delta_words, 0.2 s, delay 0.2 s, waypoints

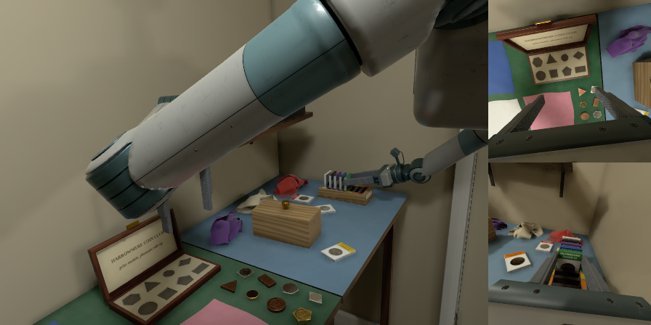R 383 512 1319, -78 27 56, 58 -1 81, 59. L -165 372 793, 0 100 0, 60 0 80, 128. Base. Camera 589, -2 30 95, 100 8 0

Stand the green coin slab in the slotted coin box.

R right 1 up 4 near 1 tipnear 1 open 17 L right 0 tipaway 0 B500500500
